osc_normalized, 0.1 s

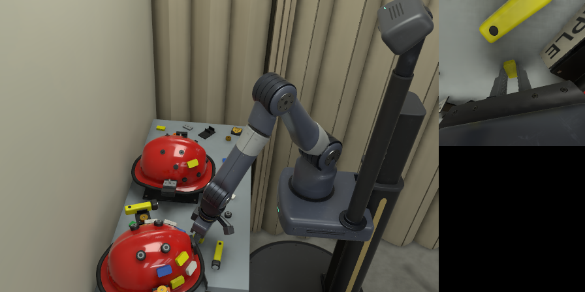R 440 222 17, 24 -9 -97, 36 93 1, 21. Base. Camera 362 1166 1125, 2 -79 -61, -100 -7 5

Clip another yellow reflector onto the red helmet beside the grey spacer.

[0.002, -0.002, 0.046, -0.031, 0.006, 0.014, 1.00, 0.000, 0.000, 0.000]
